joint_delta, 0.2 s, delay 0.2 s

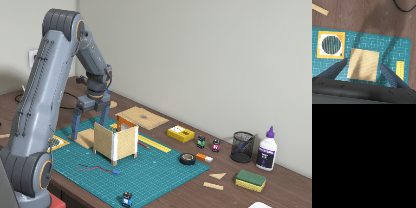R joints -29 34 97 14 44 -69, 619 350 33, 1 19 -98, 100 -3 0, 128. Torso joints 502. Camera -585 -998 937, 71 59 -39, 67 -74 8

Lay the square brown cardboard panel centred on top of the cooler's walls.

R500513505505483494500
